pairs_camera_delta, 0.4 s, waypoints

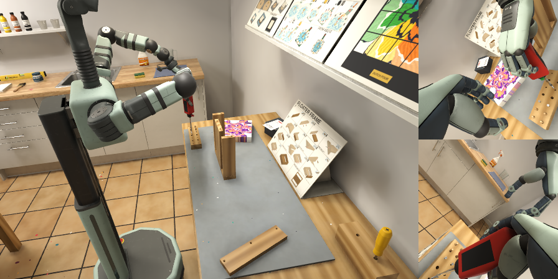R -126 -191 1395, 3 77 64, -15 -63 76, 25, tips -17 18 97, 18 51 103, 6 61 105, -12 61 102. L -145 -295 1459, 6 85 53, -98 -6 21, 36, tips 13 -15 104, 17 -63 106, 4 -63 105, -11 -63 102. Base. Camera 816, -7 -85 -53

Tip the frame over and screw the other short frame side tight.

R: position x=+6 y=-2 z=-31 rotation rx=+0.1 ry=+0.0 rz=-0.1 grip=-15 thumb thumb_x=+24 thumb_y=+46 thumb_z=-17 index index_x=-1 index_y=-20 index_z=-10 middle middle_x=-2 middle_y=-17 middle_z=-7 ring ring_x=+2 ring_y=-8 ring_z=-2 | L: position x=+14 y=+15 z=-20 rotation rx=-4.3 ry=-1.3 rz=-0.3 grip=+2 thumb thumb_x=+0 thumb_y=+1 thumb_z=+0 index index_x=+0 index_y=-1 index_z=+0 middle middle_x=+0 middle_y=-1 middle_z=+0 ring ring_x=+0 ring_y=-2 ring_z=+0 | base forward=+0 left=+0 turn_left=+0.0
